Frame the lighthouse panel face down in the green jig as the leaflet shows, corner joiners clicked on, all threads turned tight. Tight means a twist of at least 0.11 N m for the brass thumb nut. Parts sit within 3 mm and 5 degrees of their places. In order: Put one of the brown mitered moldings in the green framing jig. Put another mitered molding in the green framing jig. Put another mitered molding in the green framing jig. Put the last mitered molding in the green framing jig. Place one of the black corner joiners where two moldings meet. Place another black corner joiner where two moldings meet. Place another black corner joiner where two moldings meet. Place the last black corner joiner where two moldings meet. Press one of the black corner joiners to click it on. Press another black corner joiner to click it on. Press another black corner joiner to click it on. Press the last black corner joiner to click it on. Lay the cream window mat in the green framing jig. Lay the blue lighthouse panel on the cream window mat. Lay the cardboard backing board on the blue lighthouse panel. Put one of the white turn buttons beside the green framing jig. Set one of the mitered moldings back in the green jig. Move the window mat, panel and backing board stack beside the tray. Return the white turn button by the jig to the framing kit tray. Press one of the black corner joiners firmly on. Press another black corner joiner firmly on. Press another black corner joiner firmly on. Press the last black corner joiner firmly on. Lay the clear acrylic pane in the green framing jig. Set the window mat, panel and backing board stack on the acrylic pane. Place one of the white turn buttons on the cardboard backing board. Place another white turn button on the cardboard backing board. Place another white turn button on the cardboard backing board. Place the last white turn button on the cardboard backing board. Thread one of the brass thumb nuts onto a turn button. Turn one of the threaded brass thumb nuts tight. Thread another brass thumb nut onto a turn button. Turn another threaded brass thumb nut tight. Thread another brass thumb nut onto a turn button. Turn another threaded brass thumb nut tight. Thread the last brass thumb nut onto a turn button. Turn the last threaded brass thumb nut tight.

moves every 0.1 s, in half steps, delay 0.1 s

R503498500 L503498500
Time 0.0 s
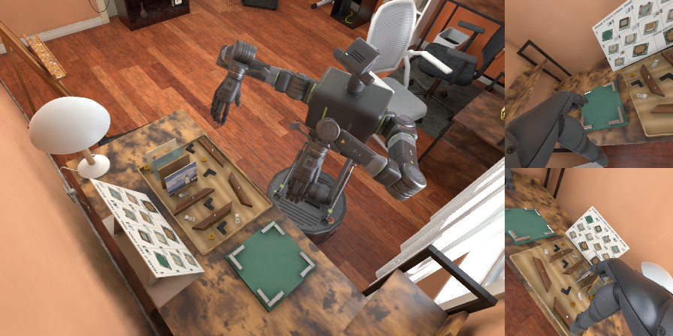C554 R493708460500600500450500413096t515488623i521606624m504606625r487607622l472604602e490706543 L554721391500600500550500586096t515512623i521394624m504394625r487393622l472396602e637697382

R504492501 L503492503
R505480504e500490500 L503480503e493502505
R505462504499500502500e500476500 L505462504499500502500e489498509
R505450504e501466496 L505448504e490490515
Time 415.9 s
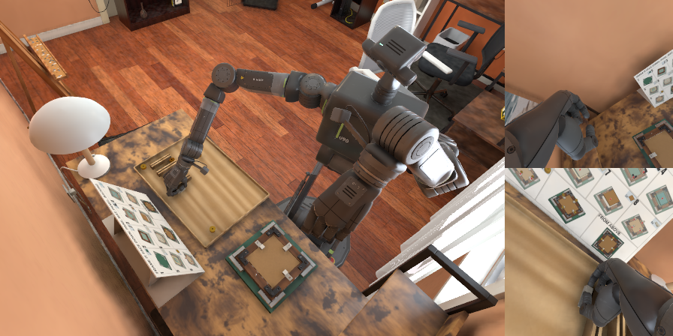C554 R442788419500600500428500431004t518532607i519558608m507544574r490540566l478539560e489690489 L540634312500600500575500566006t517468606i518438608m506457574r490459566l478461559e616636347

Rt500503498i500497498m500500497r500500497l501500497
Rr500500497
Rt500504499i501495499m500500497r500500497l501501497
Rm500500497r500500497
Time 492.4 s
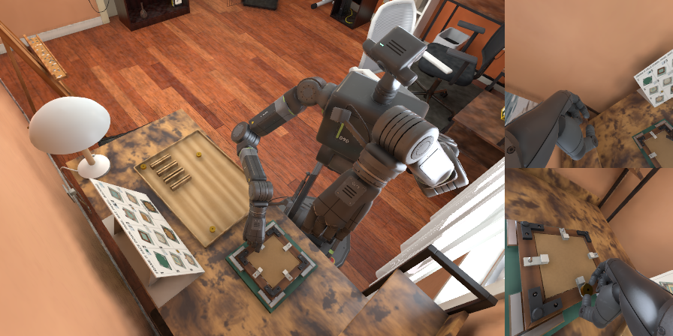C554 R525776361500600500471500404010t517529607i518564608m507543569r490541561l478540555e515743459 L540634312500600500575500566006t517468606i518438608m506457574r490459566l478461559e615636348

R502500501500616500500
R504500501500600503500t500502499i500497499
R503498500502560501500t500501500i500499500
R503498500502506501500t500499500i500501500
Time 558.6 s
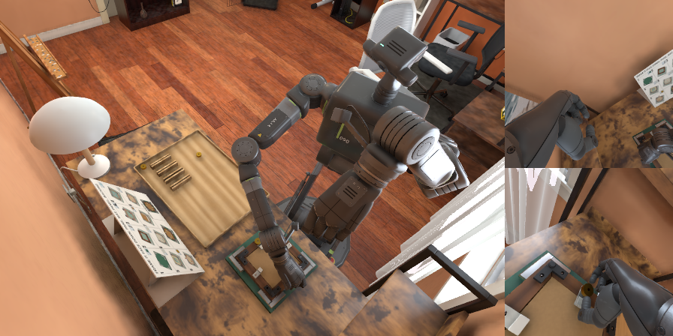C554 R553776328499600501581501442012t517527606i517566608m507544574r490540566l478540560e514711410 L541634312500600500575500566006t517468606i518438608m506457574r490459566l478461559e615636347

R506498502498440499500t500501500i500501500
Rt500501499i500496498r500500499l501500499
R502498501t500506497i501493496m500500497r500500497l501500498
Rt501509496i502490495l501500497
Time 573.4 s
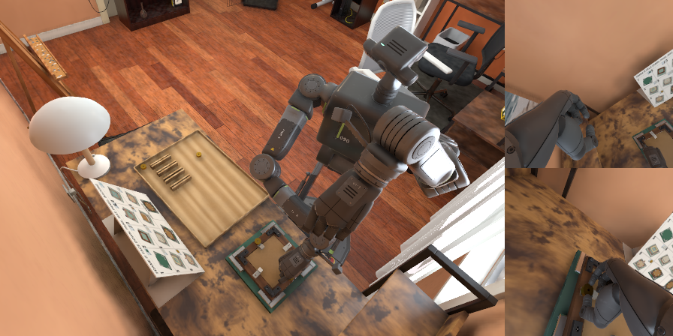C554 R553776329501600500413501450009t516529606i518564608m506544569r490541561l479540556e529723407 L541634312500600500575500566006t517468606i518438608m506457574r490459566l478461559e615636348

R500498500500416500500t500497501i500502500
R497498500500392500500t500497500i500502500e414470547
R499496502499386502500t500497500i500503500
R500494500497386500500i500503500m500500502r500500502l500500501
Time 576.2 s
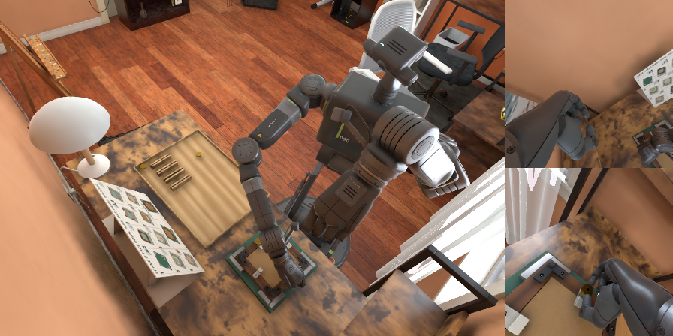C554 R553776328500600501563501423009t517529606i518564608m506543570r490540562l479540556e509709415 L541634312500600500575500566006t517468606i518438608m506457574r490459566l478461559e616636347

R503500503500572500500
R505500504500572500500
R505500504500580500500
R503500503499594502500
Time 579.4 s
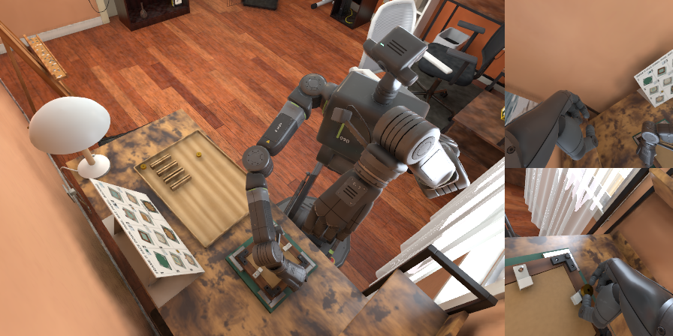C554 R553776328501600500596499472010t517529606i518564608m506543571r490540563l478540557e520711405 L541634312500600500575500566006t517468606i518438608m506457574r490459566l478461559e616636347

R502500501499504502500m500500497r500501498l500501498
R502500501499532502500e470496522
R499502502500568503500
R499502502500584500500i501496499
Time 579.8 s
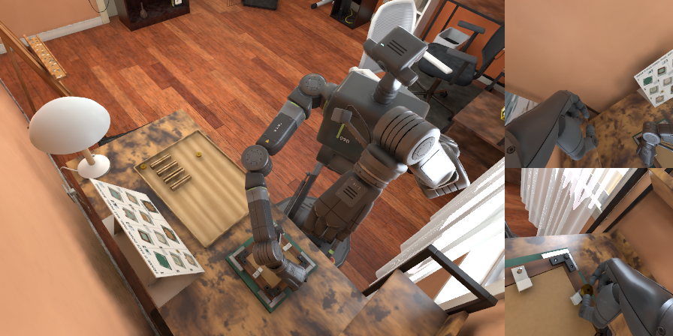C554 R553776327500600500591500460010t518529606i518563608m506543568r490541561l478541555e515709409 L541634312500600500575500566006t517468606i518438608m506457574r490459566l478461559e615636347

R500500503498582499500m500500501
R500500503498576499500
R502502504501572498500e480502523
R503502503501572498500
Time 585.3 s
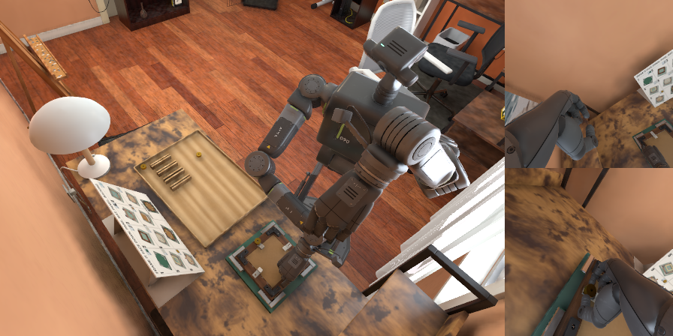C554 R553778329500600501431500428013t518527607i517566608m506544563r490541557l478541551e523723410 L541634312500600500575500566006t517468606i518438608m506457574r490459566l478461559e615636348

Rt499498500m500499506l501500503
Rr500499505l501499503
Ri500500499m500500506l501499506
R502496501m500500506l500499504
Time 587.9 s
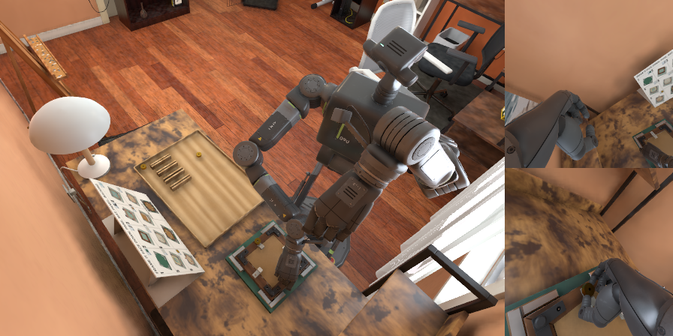C554 R552778329500600500476500403010t517529606i518564607m506543573r490540565l479539559e512718417 L541634312500600500575500566006t517468606i518438608m506457574r490459566l478461559e615636348

Rm500500497r500500497l500500497
Rt502517492i504482491m500500497r500500497
Rt502517492m500500497l501501498
Rm500500497r500500497l501501498
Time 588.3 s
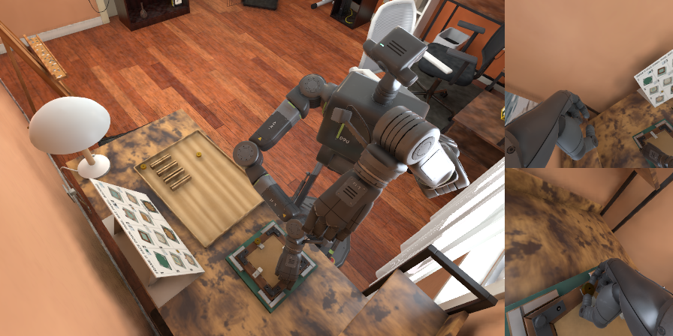C554 R552778329500600500476500403009t517529606i517564608m506543568r490540561l479540555e512718417 L541634312500600500575500566006t517468606i518438608m506457574r490459566l478461559e615636348

R502498501500506500500i504482490m500500497l500501498
R502500501500538500500m500500497r500501497l500500498
R502500504500574500500e548524473
R502500504500596500500m500501498r500501498l500501498
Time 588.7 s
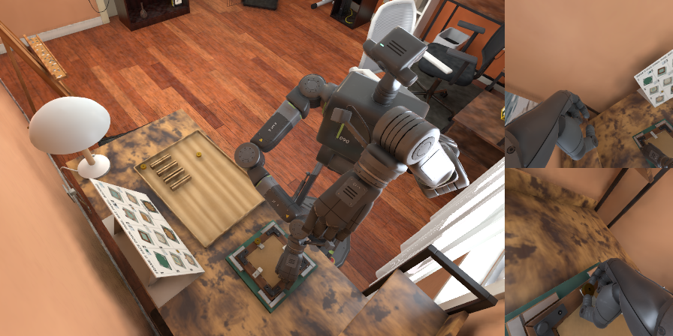C554 R552777329500600500461500408009t516529606i518564608m506543565r490541558l479540553e514719416 L541634312500600500575500566006t517468606i518438608m506457574r490459566l478461559e615636348

R500500503502596501500
R502500504502564501500
R500500503t506517491m500501499r499501499
R500500503500508500500
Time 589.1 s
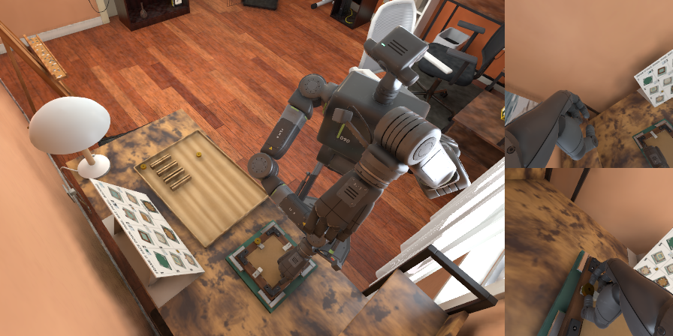C554 R553777329500600500420500440009t514530606i518563608m506545563r490542556l478542551e527724409 L541634312500600500575500566006t517468606i518438608m506457574r490459566l478461559e615636347

hold
hold
R499500502500528500500e523500483
R500500503500550500500
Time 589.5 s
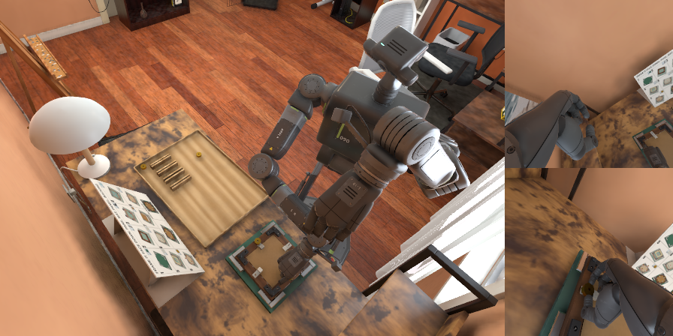C554 R553777329500600500419500441010t514530606i518563608m506545563r490542556l478542551e527725409 L541634312500600500575500566006t517468606i518438608m506457574r490459566l478461559e615636347

R502500501502544501500
hold
hold
Rt508517491r500501500
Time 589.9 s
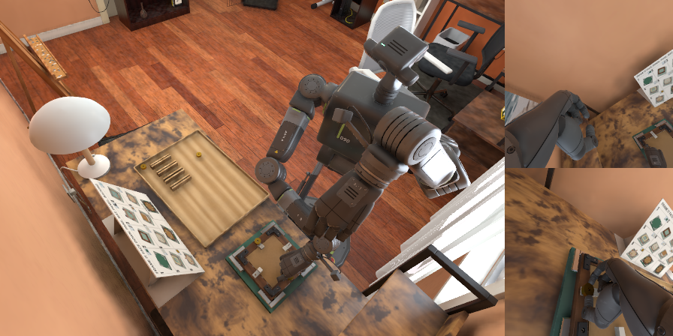C554 R553777329500600500408500461010t513530606i518563608m506545563r490542556l478542551e533725406 L541634312500600500575500566006t517468606i518438608m506457574r490459566l478461559e615636347

hold
R499500502500516500500
R502502501500542500500e528482471
R502500501500548500500e530474465
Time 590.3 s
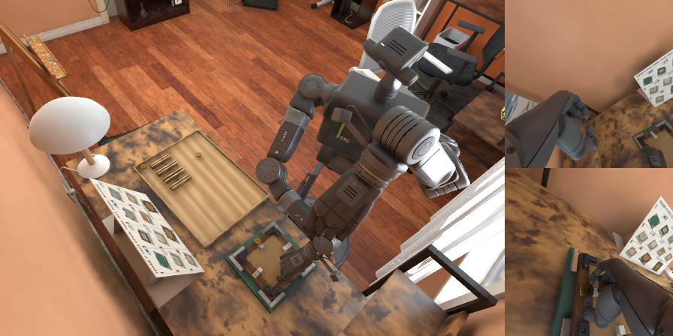C554 R553777330500600500404500473009t514530606i518563608m506545563r490543556l478542551e535724404 L541634312500600500575500566006t517468606i518438608m506457574r490459566l478461559e615636347

R501500498500530500500
Rt509517491
hold
hold
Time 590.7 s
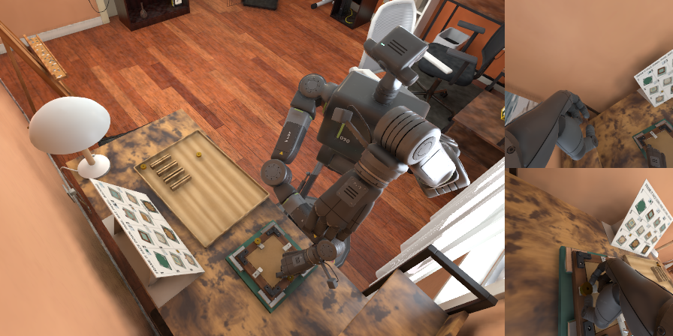C554 R553777330500600500401500485009t514530606i518562608m506545563r490543556l478542551e537722401 L541634312500600500575500566006t517468606i518438608m506457574r490459566l478461559e615636348

Rt504509496i501491496
Rt499500500i500499500
Rt500499500i500501500
Rt500497500i500502500
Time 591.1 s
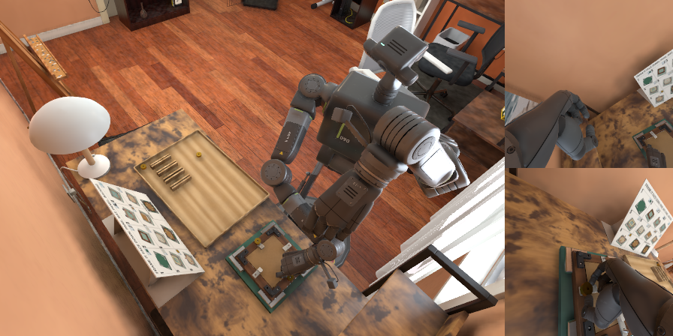C554 R553777330500600500401500485009t513530606i518563608m506545563r490543556l478542551e537722401 L541634312500600500575500566006t517468606i518438608m506457574r490459566l478461559e615636348

Rt501497501i500502500
Rt501497501i500503500
Rt502495500i500505500m500499504r500499502l500500502
Rt502496499i499504500m500498507r500498506l500499503
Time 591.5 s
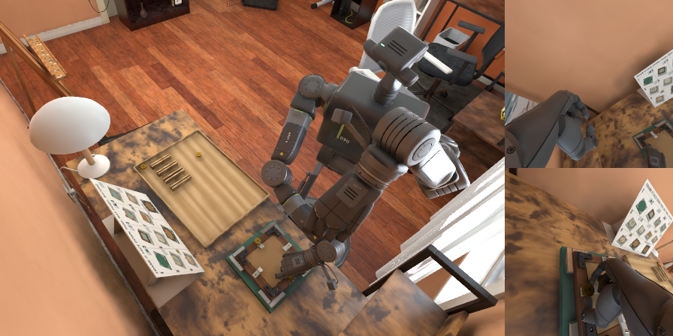C554 R553778329500600500401500485016t514525607i518567608m506545564r490542557l478542551e538722401 L541634312500600500575500566006t517468606i518438608m506457574r490459566l478461559e615636347

Rt502499499m500498507r500499505l501498506
Rt502501500m500500506l500499504
R502494501m500500504r500500502l500500503
R501490498m500500503r500500502l500500502e498488493
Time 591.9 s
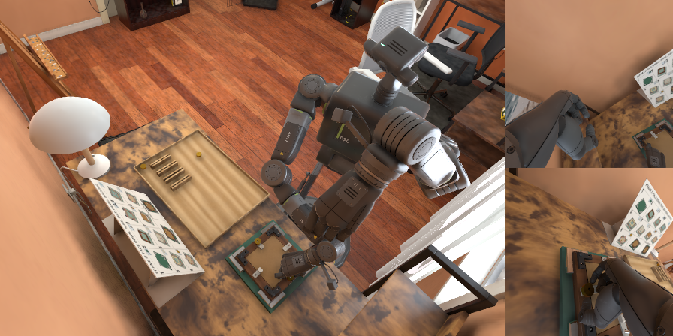C554 R553777329500600500401500485017t516524606i517569608m506543572r490541562l478540557e538722401 L541634312500600500575500566006t517468606i518438608m506457574r490459566l478461559e615636347

R503488497500476500500m500500502r500500502e472476499
R500490497500434500500r500500502e433474519
R497496500500402500500l501500501e409484543
R497498503498390499500
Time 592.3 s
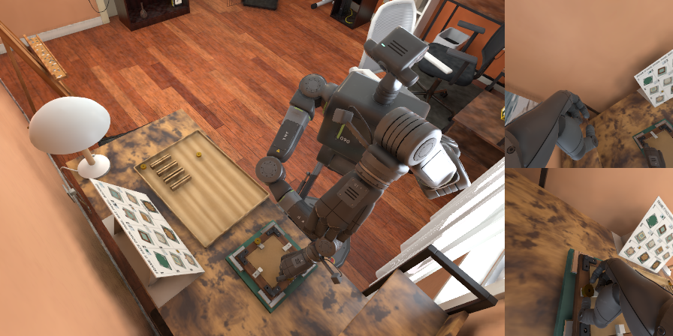C554 R553776328500600500409500458017t517524607i517569608m506543574r490541564l478540558e532718402 L541634311500600500575500566006t517468606i518438608m506457574r490459566l478461559e615636347

R499498502498386499500r500499501
R500496500498384499500l500499501e420466552
R500494500497408500500r500499501
R500494500497450500500
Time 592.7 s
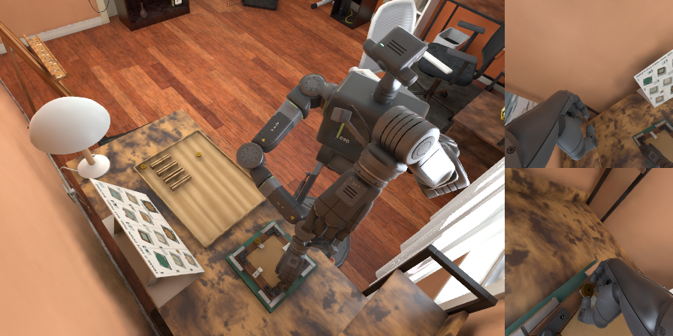C554 R552776328500600500469500405017t517524607i517569608m506543574r490540566l479539560e512712414 L541634312500600500575500566006t517468606i518438608m506457574r490459566l478461559e616636347

hold
hold
hold
R502504501
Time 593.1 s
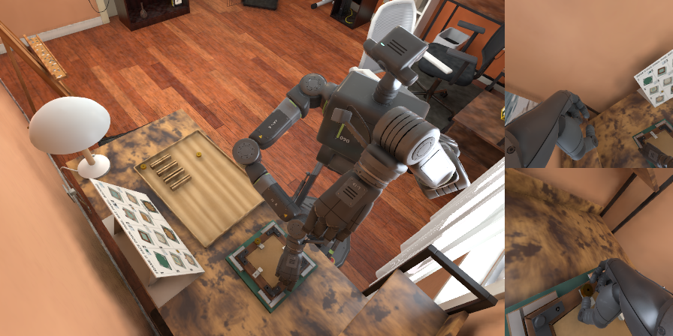C554 R552776328500600500477500403017t517524607i517569608m506543574r490540566l478539560e511712415 L541634312500600500575500566006t517468606i518438608m506457574r490459566l478461559e616636347

R502508501t500503500i500497500
R502508501t501505500i501495500
Ri501495500
Ri501495500
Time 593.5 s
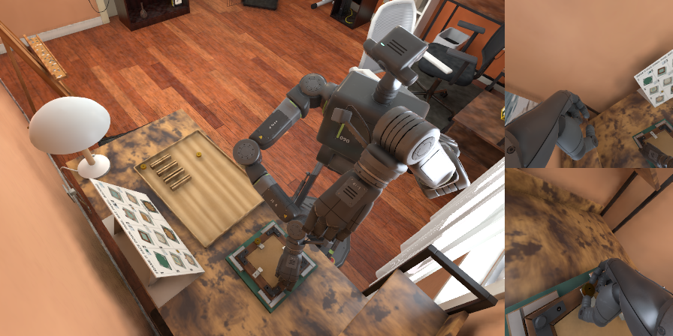C554 R552778328500600500476500403011t517528607i518565608m506543574r490540566l478539560e511713415 L541634312500600500575500566006t517468606i518438608m506457574r490459566l478461559e616636347

Rt500500499i500497499
Rt500508496i501491495m500500497r500501498l501501498
Rt502515493i503485491r500500497
Rt502517492i503485491m500500497r500500497l501500497
Rt502518492i503482491m500500497r500500497l501500497
Rm500500497r500500497
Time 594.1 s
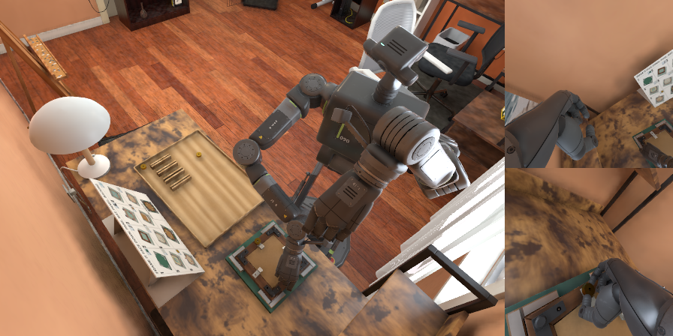C554 R552778328500600500476500403009t517529606i518564607m506543571r490540563l479539557e511713415 L541634312500600500575500566006t517468606i518438608m506457574r490459566l478461559e616636347

Ri502482490m500500497r500500497l500500498
Rm500500497r500500497l500500498
R504498501500506500500
R500500503500540500500t504518491m500500497r500501497l500501498
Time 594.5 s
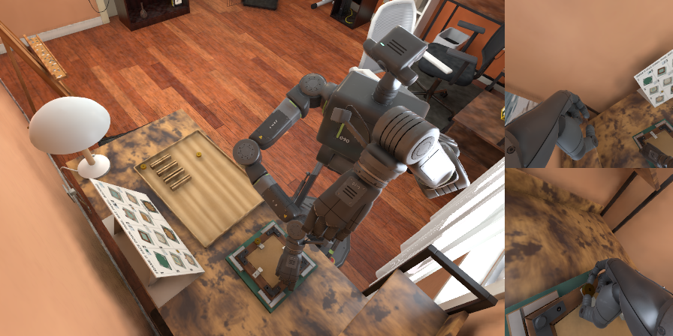C554 R553777328500600500477500403009t516529607i520564609m506544567r490540560l479540554e511713415 L541634312500600500575500566006t517468606i518438608m506457574r490459566l478461559e616636347

R497500503500570500500e539524473
R497500503500558500500
R497500503502528501500t507518491m500501498r500501499l500501499
hold
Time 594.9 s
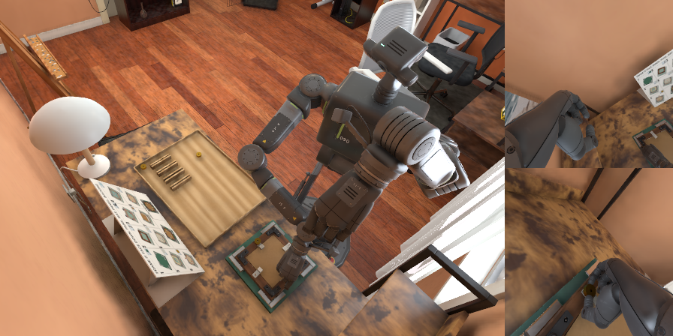C554 R553777328500600499448500415009t513529607i519564609m507544564r490541557l479541552e516716411 L541634312500600500575500566006t517468606i518438608m506457574r490459566l478461559e615636348

hold
Rt507514494i502485492r500501499
Rt502505498i500495498r499500500
Rt500499500i499500500r500499500
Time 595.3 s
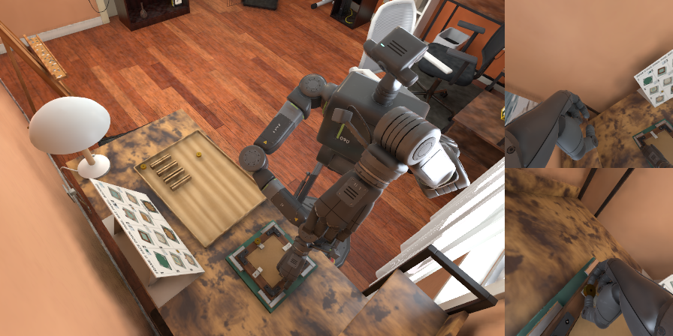C554 R553777328500600500446500416010t513529607i519564609m507545563r490542556l478541552e517716411 L541634312500600500575500566006t517468606i518438608m506457574r490459566l478461559e615636348

Ri499502500
Rt500498500i500502500
R500498500500502500500t499497500i500503500
Rt500495500i500505500m500499502r500500502l500499501
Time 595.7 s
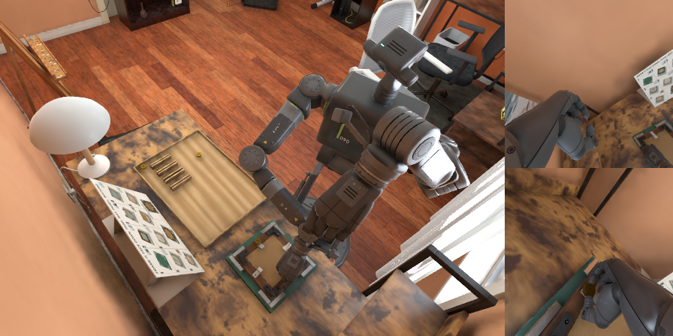C554 R553778329500600500445500417012t513528607i519566609m507545563r490541557l478541552e517716411 L541634312500600500575500566006t517468606i518438608m506457574r490459566l478461559e615636348

Rt502496499i499504499m500499506r500499504l500500503
Rt504499500i499502499m500498507r500498504l500499504
Ri499500499m500500506r500500505
Rt502501500m500501505l501498504
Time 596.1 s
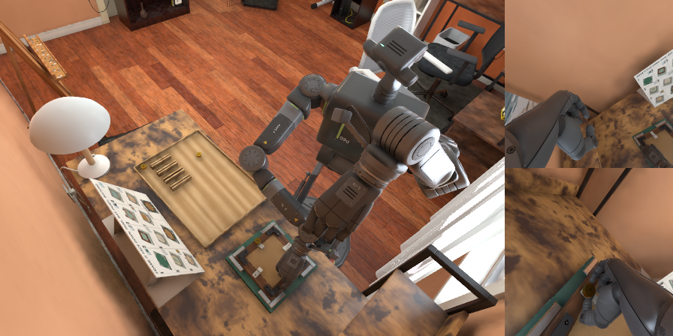C554 R553778328500600500444500417018t515524607i518570608m507543569r490539561l478540555e517716411 L541634312500600500575500566006t517468606i518438608m506457574r490459566l478461559e615636348

R502494501m500501504r500501503
R502490501500494500500l501499503
R501490498500460500500r500500502
R501494498500432500500
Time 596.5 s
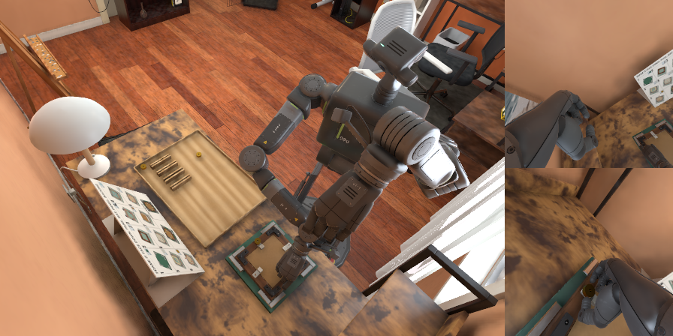C554 R553777328500600500445500416017t517524606i517570608m506544574r490540564l479539559e517716411 L541634312500600500575500566006t517468606i518438608m506457574r490459566l478461559e615636348

R499496502499442502500
R499496502
hold
hold
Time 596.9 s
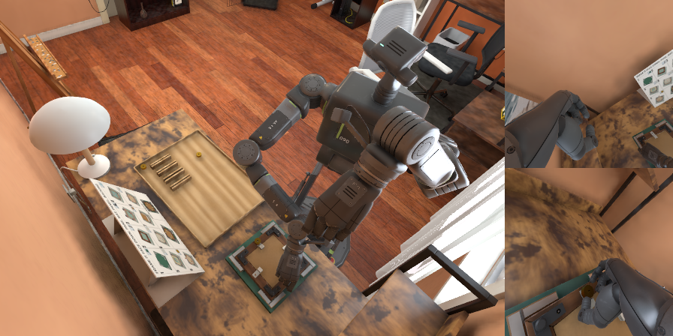C554 R552776328499600500476500403017t517524606i517570608m506544574r491540566l479539559e511713414 L540634312500600500575500566006t517468606i518438608m506457574r490459566l478461559e615636348

R500504503
R499508504t501502500i500497500e499498502
R499508504t501505500i500495500
hold
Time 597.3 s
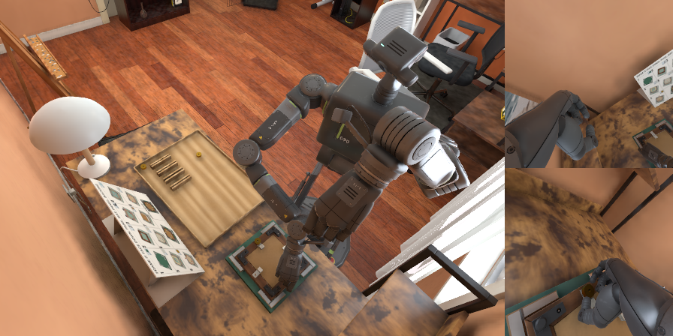C554 R552778328500600500476500403015t517525606i517568608m506544574r491540566l479539559e511713415 L541634312500600500575500566006t517468606i518438608m506457574r490459566l478461559e615636347

Ri500495500
Rt500497500i501495500
Rt500498500i500499500
R502498501t500506498i501494497m500500499r500500499l500501499
Rt501514495i502488493m500500497r500500497l500500498
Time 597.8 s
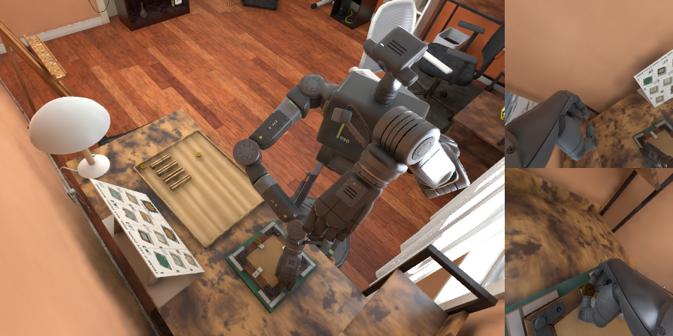C554 R552778328500600500476500403011t517527606i518563608m507544574r491540565l479539559e511713415 L541634312500600500575500566006t517468606i518438608m506457574r490459566l478461559e615636347

Rt501518492i503484490l501500497
Rm500500497r500500497l501500497
Rt502519491i504482490m500500497r499500497
Rm500500497l500500498
